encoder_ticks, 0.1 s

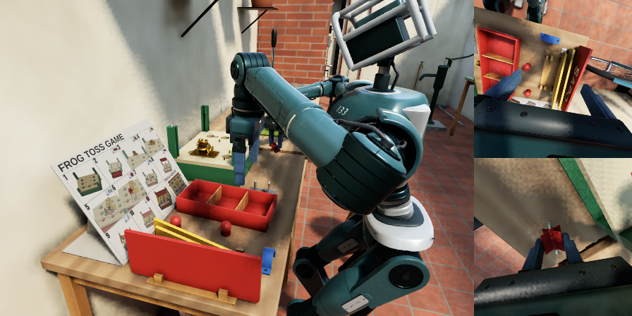R joints 107 82 -113 122 -91 83 -25, 353 -358 81, 0 0 -100, 90 -43 0, 35. L joints 142 73 -112 122 -62 107 -130, 319 314 281, 0 1 -100, 0 100 1, 110. Torso joints 338. Base. Camera 179 888 563, 25 -88 -40, -96 -28 1
3266,2978,760,3438,1008,2998,1769,35,3669,2879,777,3435,1337,3260,570,110,338,0,0,2048

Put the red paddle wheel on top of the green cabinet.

3365,2922,758,3360,1090,3068,1738,31,3672,2877,779,3431,1342,3264,569,110,335,0,0,2048
